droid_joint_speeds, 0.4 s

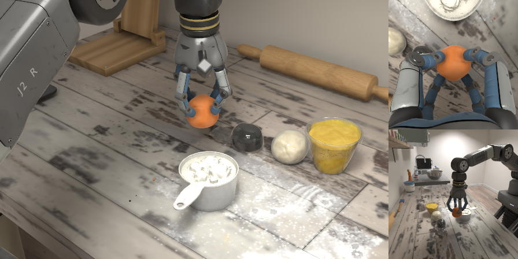R joints -14 56 52 0 69 -76, 530 132 116, 4 1 -100, 0 100 1, 39, tips 0 -25 123, 28 0 123, 0 28 123, -28 0 123. Torso joints 303. Camera -70 -399 552, 63 58 -52, 66 -75 -3

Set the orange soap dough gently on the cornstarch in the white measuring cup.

[0.17, -0.55, 0.84, 0.00, -0.20, -0.17, 0.81, 0.000, 0.000, 0.000, 0.000, 0.000, 0.000, 0.000, 0.000, 0.000, 0.000, 0.000, 0.000, 0.000]
